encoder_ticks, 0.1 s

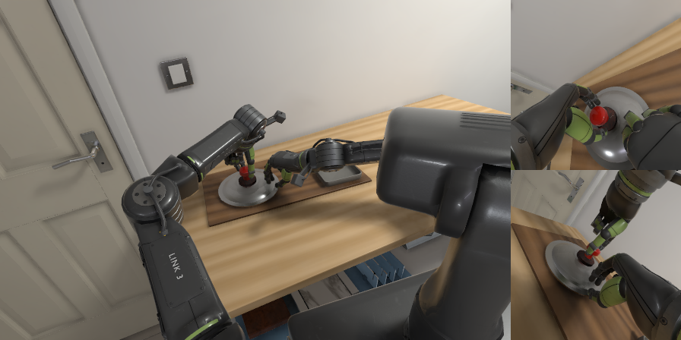R joints 102 29 -98 99 51 -40 58, 584 23 37, 35 23 -91, 73 54 42, 11, tips 15 34 124, 24 60 126, 6 60 126, -10 40 66, -21 39 60. L joints 111 18 -98 71 -105 83 -108, 623 99 78, 0 0 -100, -95 -32 0, 47, tips 14 -16 124, 24 -77 125, 7 -77 125, -10 -40 62, -21 -39 57. Torso joints 223. Base. Camera -75 172 531, 83 -12 -55, -23 -96 -14
3206,2378,931,3170,2623,1594,2704,11,15,34,124,24,60,126,6,60,126,-10,40,66,-21,39,60,3315,2253,931,2857,849,2998,816,47,14,-16,124,24,-77,125,7,-77,125,-10,-40,62,-21,-39,57,223,0,0,2048

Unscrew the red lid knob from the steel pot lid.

3198,2376,928,3168,2616,1595,2707,25,14,21,127,23,60,125,6,60,126,-10,40,66,-21,39,60,3282,2337,987,2898,906,2858,502,41,15,-22,124,24,-72,125,7,-72,125,-10,-40,66,-21,-39,60,223,0,0,2048
